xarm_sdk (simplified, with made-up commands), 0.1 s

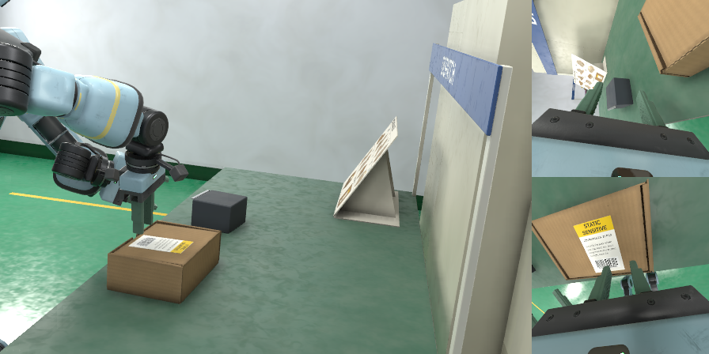R 518 -86 131, -1 17 -99, -15 -97 -17, 33. L 488 144 132, 84 41 -35, -31 -15 -94, 60. Base. Camera 839 -1293 552, -7 97 -24, 99 9 9
right.set_servo_cartesian([517.9, -86.0, 131.3, -170.4, 1.9, -8.6])
right.set_gripper_position(256)
left.set_servo_cartesian([487.9, 143.7, 131.7, -110.3, 0.1, -64.2])
left.set_gripper_position(466)
base.move(0.0, 0.0, 0.0)

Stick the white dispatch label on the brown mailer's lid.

right.set_servo_cartesian([518.8, -141.2, 148.4, -173.8, -0.3, -8.7])
right.set_gripper_position(542)
left.set_servo_cartesian([488.0, 143.5, 130.7, -110.4, 0.2, -64.1])
base.move(0.1, 0.0, 0.0)
